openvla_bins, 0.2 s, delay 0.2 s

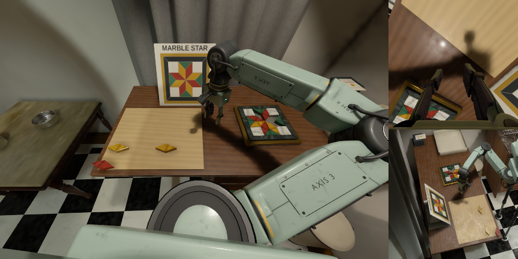R 83 -56 560, 1 61 79, -60 -63 49, 45. Base. Camera 1303, 0 -61 -79

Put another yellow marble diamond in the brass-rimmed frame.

92 136 122 128 132 133 96 128 128 128
